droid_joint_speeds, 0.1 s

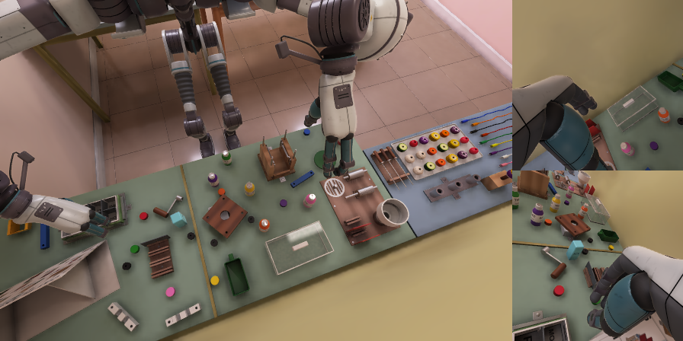R joints 117 76 -84 105 106 -56 -30, 702 -376 120, -1 0 -100, 59 81 0, 13, tips 21 41 153, 30 74 155, 6 75 155. L joints 110 55 -51 118 63 -97 52, 724 238 300, 0 0 -100, -100 0 0, 119, tips 22 14 152, 30 -130 154, 6 -130 154. Torso joints 292. Base. Camera 957 14 767, -41 12 -91, 27 96 0

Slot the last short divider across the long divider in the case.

[0.13, -0.15, -0.13, 0.18, -0.83, 0.11, 1.31, 0.89, 0.000, 0.000, 0.000, 0.000, 0.000, 0.000, 0.000, 0.000, 0.000, 0.00, 0.00, 0.00, -0.01, 0.00, 0.00, 0.00, 0.00, 0.000, 0.000, 0.000, 0.000, 0.000, 0.000, 0.000, 0.000, 0.000, 0.000, 0.000, 0.000, 0.00]
